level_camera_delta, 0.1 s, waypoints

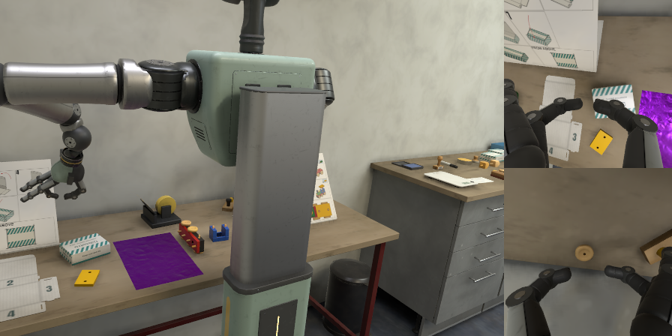R 54 614 1780, -14 99 7, -69 -4 -73, 45, tips 0 -33 129, 23 102 129, 0 30 131, -23 101 130. L -568 473 1151, -36 90 22, 81 19 55, 14, tips 0 17 129, 23 -103 129, 0 -15 131, -23 -103 129. Base. Camera 669, 2 28 96, 100 -7 0

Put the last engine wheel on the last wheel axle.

R501506502500500500501t500500501i500500500m500500500r500502499 L499501500500500500501t500500500i500500500m500500500r500500500 B500500500
